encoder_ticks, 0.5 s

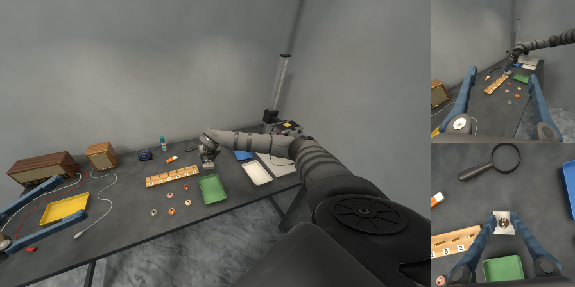R joints 57 52 -69 99 -161 91 39, 616 -339 41, 41 -14 -90, -32 -95 0, 32. L joints 12 54 -11 121 134 -51 127, 481 149 285, 34 -94 -7, -93 -32 -18, 124. Camera 92 -47 638, 65 -43 -63, -55 -84 0
2700,2642,1260,3179,221,3083,2492,32,2179,2658,1925,3424,3575,1467,3496,124

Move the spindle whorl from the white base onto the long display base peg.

2697,2642,1260,3177,220,3079,2494,28,2179,2658,1925,3424,3575,1467,3497,124
